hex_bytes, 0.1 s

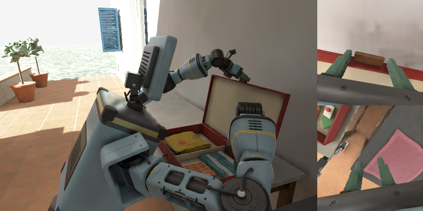R 279 439 603, 1 100 0, 92 -1 -40, 30. L 458 218 1114, 78 56 28, 33 1 -94, 74. Base. Camera 1480, -1 31 95, 100 3 0

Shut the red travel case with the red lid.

800800800800800800B9680480181D8017F580753E800800800
